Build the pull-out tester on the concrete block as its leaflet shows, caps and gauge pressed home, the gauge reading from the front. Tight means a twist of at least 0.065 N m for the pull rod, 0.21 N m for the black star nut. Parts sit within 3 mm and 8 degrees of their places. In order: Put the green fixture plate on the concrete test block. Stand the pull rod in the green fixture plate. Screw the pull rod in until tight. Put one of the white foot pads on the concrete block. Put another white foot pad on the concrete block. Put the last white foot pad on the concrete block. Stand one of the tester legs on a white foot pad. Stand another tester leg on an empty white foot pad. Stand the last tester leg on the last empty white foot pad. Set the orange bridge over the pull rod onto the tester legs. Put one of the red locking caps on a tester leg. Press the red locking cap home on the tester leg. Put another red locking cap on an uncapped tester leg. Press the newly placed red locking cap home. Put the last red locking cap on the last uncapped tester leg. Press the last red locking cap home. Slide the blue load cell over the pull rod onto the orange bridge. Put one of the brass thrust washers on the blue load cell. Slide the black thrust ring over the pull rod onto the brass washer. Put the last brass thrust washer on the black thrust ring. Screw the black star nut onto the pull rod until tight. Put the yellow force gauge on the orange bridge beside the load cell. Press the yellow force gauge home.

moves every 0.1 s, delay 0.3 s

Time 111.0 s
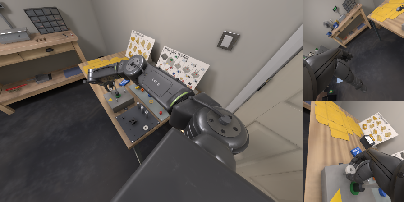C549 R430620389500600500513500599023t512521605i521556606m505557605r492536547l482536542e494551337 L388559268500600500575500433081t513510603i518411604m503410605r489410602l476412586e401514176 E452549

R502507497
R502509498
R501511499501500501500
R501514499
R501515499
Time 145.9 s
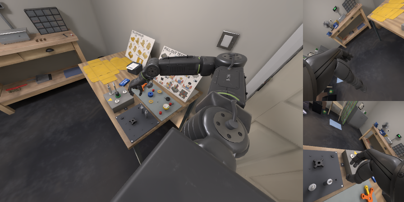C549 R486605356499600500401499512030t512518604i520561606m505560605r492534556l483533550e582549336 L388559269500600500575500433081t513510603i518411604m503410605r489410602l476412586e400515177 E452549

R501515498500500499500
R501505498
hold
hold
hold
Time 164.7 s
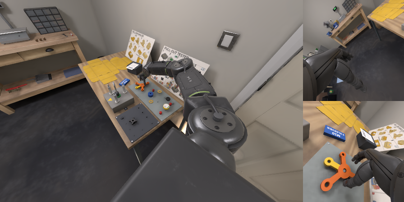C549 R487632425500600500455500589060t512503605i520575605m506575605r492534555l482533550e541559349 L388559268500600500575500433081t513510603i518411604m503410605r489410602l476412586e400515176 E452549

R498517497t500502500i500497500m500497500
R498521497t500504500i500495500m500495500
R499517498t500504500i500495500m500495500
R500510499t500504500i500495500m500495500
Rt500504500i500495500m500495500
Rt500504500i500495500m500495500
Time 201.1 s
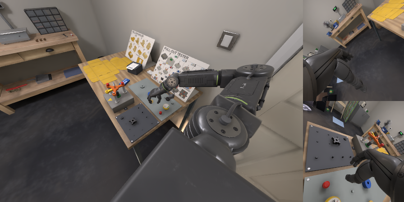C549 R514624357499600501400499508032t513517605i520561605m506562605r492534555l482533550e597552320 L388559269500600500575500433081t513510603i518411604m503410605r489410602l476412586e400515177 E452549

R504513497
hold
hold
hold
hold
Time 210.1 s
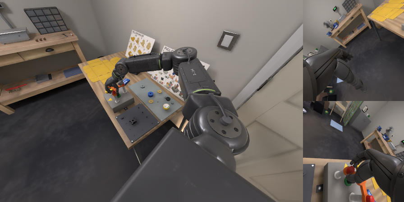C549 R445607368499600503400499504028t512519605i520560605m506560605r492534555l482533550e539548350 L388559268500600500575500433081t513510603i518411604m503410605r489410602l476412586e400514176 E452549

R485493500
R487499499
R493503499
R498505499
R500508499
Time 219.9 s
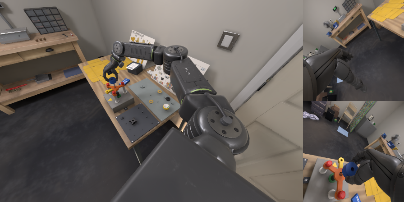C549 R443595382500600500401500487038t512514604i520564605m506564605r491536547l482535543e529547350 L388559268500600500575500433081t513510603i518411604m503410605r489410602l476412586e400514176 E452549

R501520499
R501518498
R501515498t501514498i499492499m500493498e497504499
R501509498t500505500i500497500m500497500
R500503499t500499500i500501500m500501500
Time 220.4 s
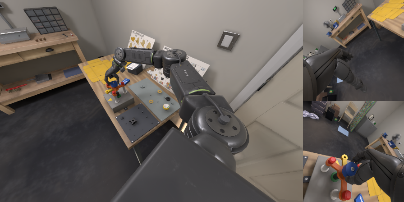C549 R443603382500600500401500487038t512514604i520564605m506564605r491536547l482535543e529551350 L388559268500600500575500433081t513510603i518411604m503410605r489410602l476412586e400514176 E452549

Rt500499500i500502500
Rt500499500i500502500m500502500
Rt500498500i500502500m500502500
Rt500495500i500505500m500506500r500499501l500499501
Ri500506500m500506500r500498503l500500502
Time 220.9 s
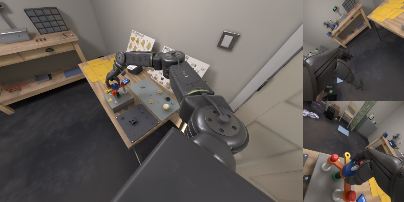C549 R443606382500600500401500487042t512511605i520566605m506565605r491536547l482535543e528551350 L388559268500600500575500433081t513510603i518411604m503410605r489410602l476412586e400514176 E452549

Rr500499505l500499503
Rl501498503
Rr500500502l501498504
Rr500500502
Rl500500503
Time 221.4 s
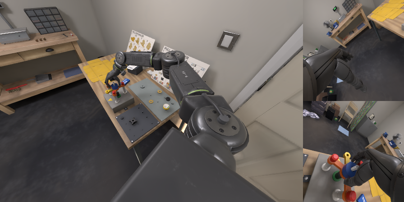C549 R443607382500600500401500487053t512507605i520572605m506572605r491534551l482534546e528551350 L388559268500600500575500433081t513510603i518411604m503410605r489410602l476412586e400514176 E452549

Rr500500502
Rr500500502
hold
Rr500500501
R501495499
R501486499
R501479499
R501477499
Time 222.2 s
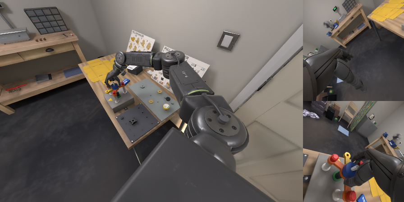C549 R443606382500600500401500487053t512506605i520572605m506572605r492534555l482533550e528551350 L388559268500600500575500433081t513510603i518411604m503410605r489410602l476412586e400514176 E452549

R501481499
hold
R501495499
hold
hold
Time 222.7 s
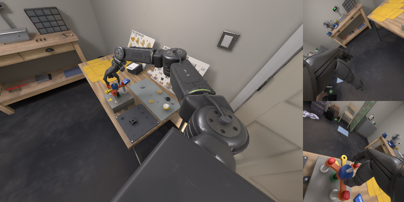C549 R443599382500600500401500487053t512506605i520572605m506572605r492534555l482533550e529548350 L388559268500600500575500433081t513510603i518411604m503410605r489410602l476412586e400514176 E452549

hold
Rt501498500i499503500m499496499
Rt501493501i497508501m498484491
Rt500488500i494513500m499469475
Rt500486498i494513498m500471463
Rm501484469
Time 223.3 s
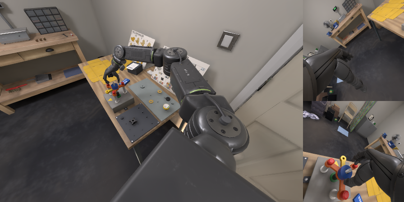C549 R443599382500600500401500487055t513504605i519576606m505565603r492534555l482533550e529548350 L388559268500600500575500433081t513510603i518411604m503410605r489410602l476412586e400514176 E452549

Ri498503499m501495483
Rm501499494
Rt500499500
Rm500500499
hold
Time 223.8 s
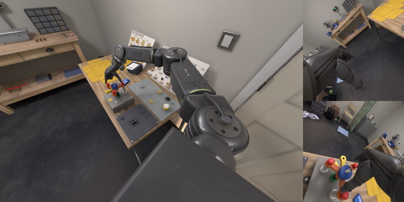C549 R443599382500600500401500487060t513490603i513588604m505536564r492534555l482533550e529548350 L388559268500600500575500433081t513510603i518411604m503410605r489410602l476412586e400514176 E452549

R501497499
R502488499
R506480498t500503501i500497501
R520485498500498501500t500508501i500492501
R536498497500497501500t500510498i499489496
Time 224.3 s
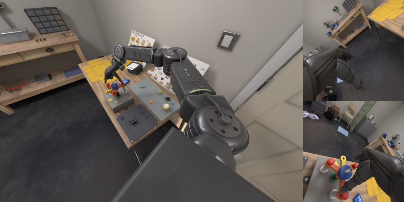C549 R443598382500600500401500487061t513489603i513589604m505537563r492534555l482533550e529548350 L388559268500600500575500433081t513510603i518411604m503410605r489410602l476412586e400514176 E452549

R548515497500495500500t500511493i500489491
R554528497500495500500t500512487i500489487e543509499
R555536497500495500500t500509492i500495496
R554538497500496500500t500505499i500495499m500500499r500500499l500500499
R554538496499496499500t500501497i500499497r500500501l501500500
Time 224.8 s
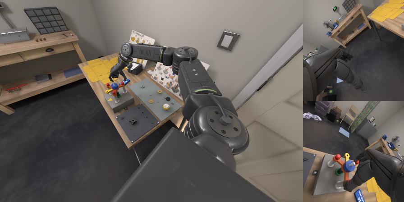C549 R457599382499600501402499482037t513505598i513572596m505537563r492534555l482533550e543548350 L388559268500600500575500433081t513510603i518411604m503410605r489410602l476412586e400514176 E452549

R554538496499495499500t500500499i500499499r500500501
R555538497500495499500t500505499i501496499m500500498r500500499l500500499
R554538497500495500500t500500498i500500498m500500501r500499500l500500501
R554538497500495500500t500502499i500500499m500500501r500500499l500500501
R553538496500496500500t500506498i500495497m500500499r500500498l500500499
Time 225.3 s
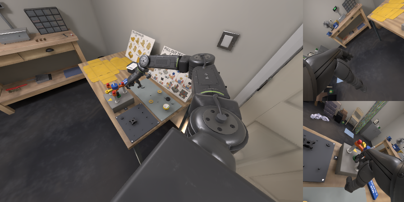C549 R480615381499600501403499476030t513510593i513568594m505537561r492534555l482533550e560553346 L388559268500600500575500433081t513510603i518411604m503410605r489410602l476412586e400514176 E452549

R547539497500496499500t500499498i500501499m500500501r500500501l500500499
R539538497500497499500t500497499m500500501r500500501l501500500
R525534498m500500501l500500501
R514527499
R505517499
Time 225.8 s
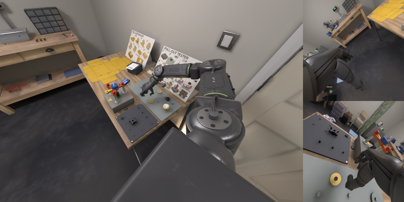C549 R500632380499600501405499470027t513512591i513567591m505536562r492533555l482533549e569557342 L388559269500600500575500433081t513510603i518411604m503410605r489410602l476412586e400514176 E452549

hold
hold
hold
R500508498
R500515497t500501500i500497501e491504504
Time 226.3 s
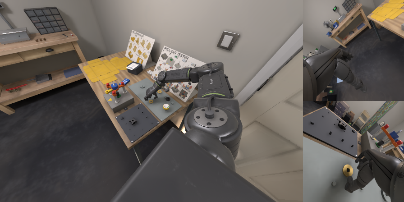C549 R504639380499600500405500469030t513510591i513568591m505537563r492534555l482533550e569559342 L388559269500600500575500433081t513510603i518411604m503410605r489410602l476412586e400514176 E452549

R500518497t500504500i500495501
R500515498
Rt501505500i501495500
Rt501504500i501494500
hold
R501502499t500501500i500497500
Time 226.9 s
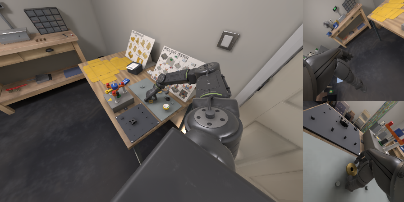C549 R504645380499600500405500469024t513513591i513564592m505537563r492534555l482533550e566561343 L388559269500600500575500433081t513510603i518411604m503410605r489410602l476412586e400514176 E452549

Rt500504499i501495498m500500499r500500499l501500499
Rt501511497i502489495m500500497r500500498l501500498
Rt502516495i503485493r500500497
R500501499t501515496m500500497l500500498
Rt502517495i503483493m500500497r500500498l500500498
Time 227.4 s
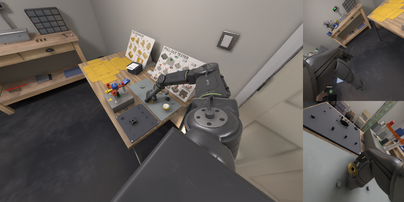C549 R504645380499600500405500469020t513516590i514560591m505537562r492534555l482533550e566561344 L388559269500600500575500433081t513510603i518411604m503410605r489410602l476412586e400514177 E452549

Rr500500498
R500498499m500500497r500500498l501501498
R500491499
R498481499m500500497r500500498l500500498
R494470499
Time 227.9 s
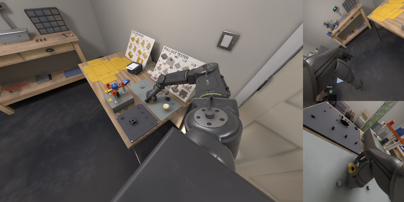C549 R504645380500600501405500469019t514517590i515560591m505537557r492533551l482533547e566561344 L388559269500600500575500433081t513510603i518411604m503410605r489410602l476412586e400514177 E452549

R483463499
R466458500i502484493m500501498r500501498l500501499
R453457501
R445456502
R443456501
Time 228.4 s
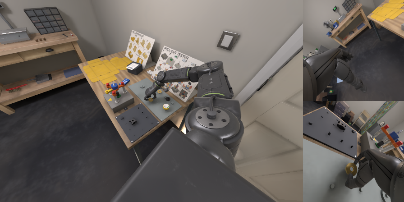C549 R500636380499600501405500469019t514516592i515559591m505537554r492533549l482533544e567557343 L388559269500600500575500433081t513510603i518411604m503410605r489410602l476412586e400514176 E452549

R443455501e462489513
R443455501500500500500t501517493r500501499l500501499
R443455501
R443456501
R443456501
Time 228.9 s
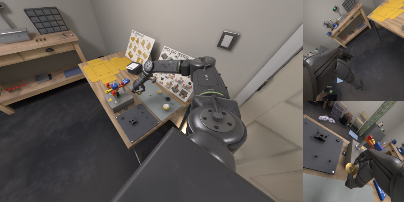C549 R478617381500600500405500469019t514517592i514559592m505538552r492534548l482534544e554553348 L388559269500600500575500433081t513510603i518411604m503410605r489410602l476412586e400514176 E452549

R444458501t501515494i503485493r499501500
R445461501t500513495i502487494
R454474500t501515494i503485493
R469494500t501510497i501492498e463498497
R484507499t500492504i499504506m500499510r500498508l501498507e480503497
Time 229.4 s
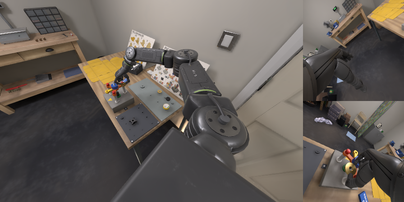C549 R453599382500600500405500469009t514523589i515551589m505538552r492536547l482535543e533548350 L388559268500600500575500433081t513510603i518411604m503410605r489410602l476412586e400514176 E452549

Rt500493504i499502506e490503499
Rt499495503i499500504r500499507
Rt499501501i500496501
Rt500503501i501496500
Rt500505500
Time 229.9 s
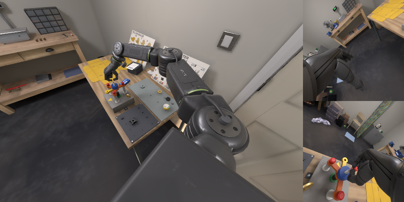C549 R443597382500600500405500469003t515526590i516547591m505536561r491534554l482533549e524548349 L388559268500600500575500433081t513510603i518411604m503410605r489410602l476412586e400514176 E452549

Rt500505500
R501499499t500505500
R501498499t500501500i499505500
R503494498500503500500t500494500i498511500
R506490497500507499500t500488500i498515500
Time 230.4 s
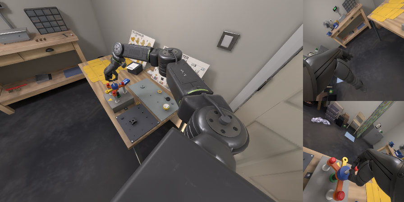C549 R443597382500600500405500469000t514531591i517542592m505537562r491534556l482533550e524548349 L388559268500600500575500433081t513510603i518411604m503410605r489410602l476412586e400514176 E452549

R512491497500516497500t499483500i498517500
R517496496500525496500t498484500i498515500
R521501495500532495500
R522504494501535496500
R522505494501535496500t500498500e526484499
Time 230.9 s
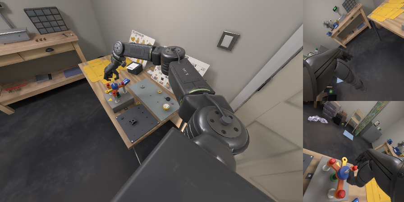C549 R445595382502600500402502480018t514518591i514561592m505537562r491534556l482533550e531545350 L388559268500600500575500433081t513510603i518411604m503410605r489410602l476412586e401514176 E452549

R522506495500536496500
R523506495500536495500i500501500
R523506495500536495500
R523505495500536495500
R523505495500536495500
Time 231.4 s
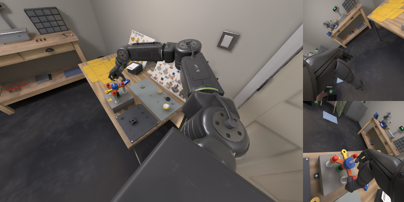C549 R454597380509600498405509530029t513511591i513568592m505537562r491534556l482533550e543539349 L388559268500600500575500433081t513510603i518411604m503410605r489410602l476412586e400514176 E452549

R524506495500536495500e501493499
R523506495501536494500
R523506495501536494500
R523506496501536494500
R523506496500536494500
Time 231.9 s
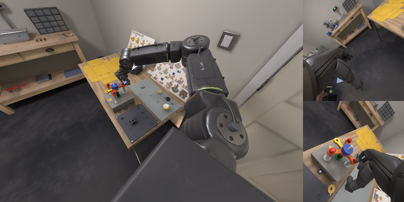C549 R464600378514599492434515574029t513511591i513568592m505537562r491534556l482533550e546537349 L388559268500600500575500433081t513510603i518411604m503410605r489410602l476412586e400514176 E452549

R522507496500536494500
R520509496500536494500e486494500
R518511496501535495500e482493500
R516517496501527496500e484498501
R514524497500518497500e489506502
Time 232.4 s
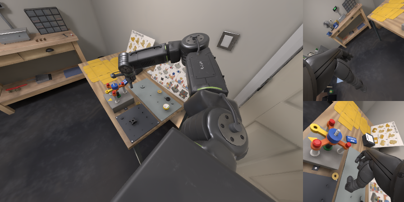C549 R474603377516598485481518597029t513511591i513568592m505537562r491534556l482533550e544536349 L388559268500600500575500433081t513510603i518411604m503410605r489410602l476412586e400514176 E452549

R511534497500509498500e492511502
R507540498
R503543499
R501544499
R501545499
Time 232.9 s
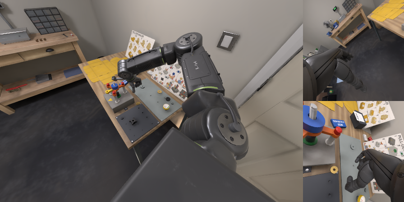C549 R480613376515597481513518598029t513511591i513568592m505537562r491534556l482533550e540538349 L388559268500600500575500433081t513510603i518411604m503410605r489410602l476412586e400515176 E452548

R500544499
R500539499e486516500
R501532499
R501520499
R501510499
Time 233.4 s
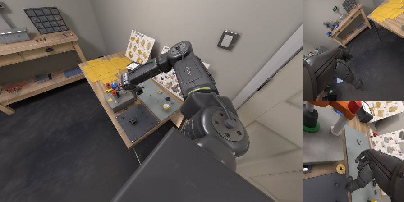C549 R480632376516597480514517598029t513511591i513568592m505537562r491534556l482533550e534546350 L388559268500600500575500433081t513510603i518411604m503410605r489410602l476412586e400514176 E452549

hold
hold
hold
R500508499
R500516499t500503500i500497500
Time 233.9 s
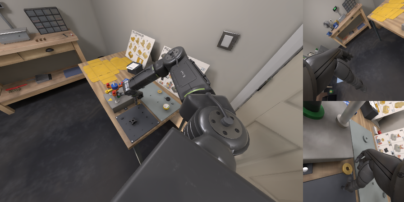C549 R480639376515597481513517598029t513511591i513568592m505537562r491534556l482533550e532549350 L388559268500600500575500433081t513510603i518411604m503410605r489410602l476412586e400514176 E452549

R501519499t501506500i501495500
R501516500i501495500
Ri501495500
R501504499i500495500
Rt500501500i500495500
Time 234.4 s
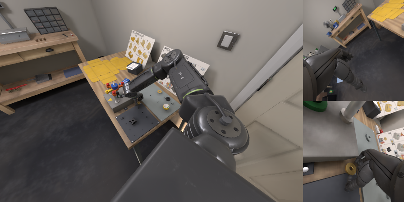C549 R480645375515597480513518598023t513515591i514564592m505537562r491534556l482533550e530552350 L388559268500600500575500433081t513510603i518411604m503410605r489410602l476412586e400514176 E452549

R500500499t500500499i500497499
Rt500507498i501491496m500500498r500500498l500500498
Rt501514496i503486493m500500497
Rt501516496i502486494r500500497
Rt502517495i503483493m500500497l501500498
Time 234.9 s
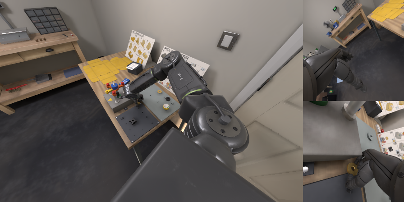C549 R480646376515597481513517598020t513516590i514560591m505537562r491534555l482533549e530553350 L388559268500600500575500433081t513510603i518411604m503410605r489410602l476412586e400514176 E452549

Rt502517495r500500498
Rm500500497r500500498l501500498
R501497499r500500498l500500498
R501491499
R501484499m500500498r500500498l500500498
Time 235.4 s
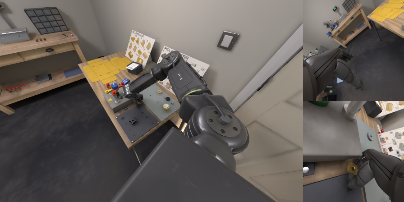C549 R480646376515597481513517598018t514518590i514560592m505537557r491534552l483533546e530552350 L388559269500600500575500433081t513510603i518411604m503410605r489410602l476412586e400514176 E452549

R501478500
R501469500i504482490m500500498r500501498l500501499
R501459500500501500500
R501448499t500509498i502486492m500501498l500501499
R501439499t501510498i501484491r500501499
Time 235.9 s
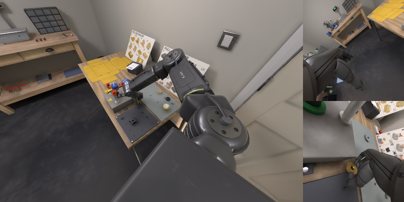C549 R480639376515597481513517598016t514520589i514560593m505537554r492534549l482534544e533549350 L388559268500600500575500433081t513510603i518411604m503410605r489410602l476412586e400514176 E452549

R496435500500499501500t502512497i501483490l500501499e513473498
R489436501501497501500t503514496i504482490r500501499e503466496
R475443504503493503500i504482490r500501499e490469496
R460455507505489505500e480477496
R449465509507486508500e473486497
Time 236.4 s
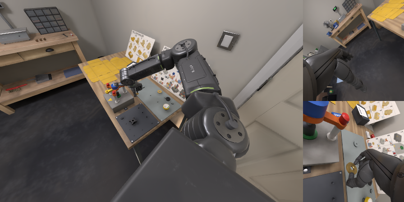C549 R479615376514597481513517598017t513519590i514560593m505538553r492535547l482535543e539539349 L388559268500600500575500433081t513510603i518411604m503410605r489410602l476412586e400514176 E452549

R442472510508484509500e469490496
R442475510508484509500
R443477510508484509500
R452484509507486508500
R466495506505490506500
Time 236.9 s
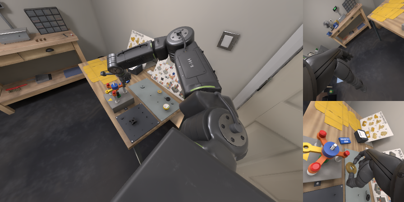C549 R458600380507599492492508599017t513520590i517560593m505538553r492536547l482535543e529531348 L388559268500600500575500433081t513510603i518411604m503410605r489410602l476412586e400514176 E452549

R481503503503494504500
R492505501
Rt503509499i500485492
R500500499501500501500t503504500i499490494
hold
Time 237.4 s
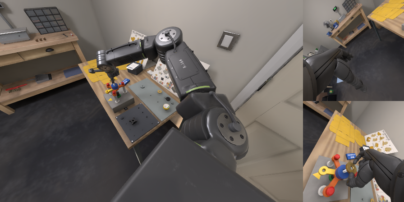C549 R444597383501600499478501598017t513520590i517560593m505538553r492536547l482535543e522532347 L388559268500600500575500433081t513510603i518411604m503410605r489410602l476412586e401514176 E452549

Ri501491495
R501500500501500501500
R502502499507500503500
R504505498514500506500
R504507497515500506500
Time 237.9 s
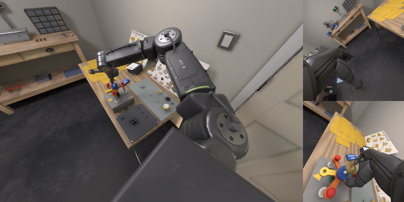C549 R443597383500600500478500598018t516518591i514559592m505538553r492536547l482535543e522532347 L388559268500600500575500433081t513510603i518411604m503410605r489410602l476412586e400514176 E452549

R503508497512500506500
R502511497507500504500
R501514498
R501515499
R501514499t499505499i501493497
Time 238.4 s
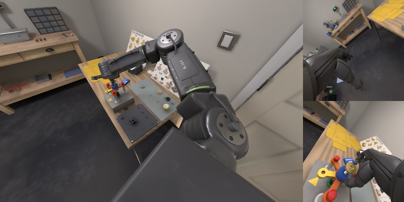C549 R444600383492598517479482596019t516517591i514559592m505538553r492536547l482535543e524534348 L388559268500600500575500433081t513510603i518411604m503410605r489410602l476412586e400514176 E452549

R501509499t500502500i500498499
Rt500499500i500501500
Ri500501500
Rt500497500i500502500
Rt500496501i500502500
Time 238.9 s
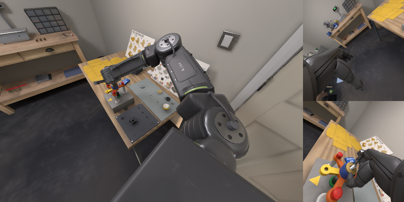C549 R444605383492598518479481596019t515518591i514560592m505538553r492536547l482535543e523537348 L388559268500600500575500433081t513510603i518411604m503410605r489410602l476412586e400514176 E452549

Rt499493501i499506500m500500501r500499501l500499501
Rt497491501i499506500m500499505
Rt496491500m500498506r500499505l501498504
Rt496492500m500499506r500499504l500499503
Rt499498499m500500505l501499505
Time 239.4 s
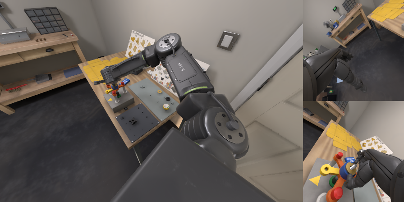C549 R444605383491598517479481596026t514513591i513566592m505537554r492535548l481535543e523537348 L388559268500600500575500433081t513510603i518411604m503410605r489410602l476412586e400514176 E452549

Rt501503500r500498503
Rr500499503l500500503
Rm500500501r500500502
Rl500500501
Rr500501501
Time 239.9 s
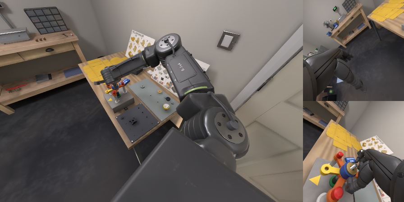C549 R444606383492598518479481596030t512510591i513568592m505536562r492533554l482533549e523537348 L388559268500600500575500433081t513510603i518411604m503410605r489410602l476412586e400514176 E452549

hold
hold
hold
R502500500
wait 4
R501492499
R501485499
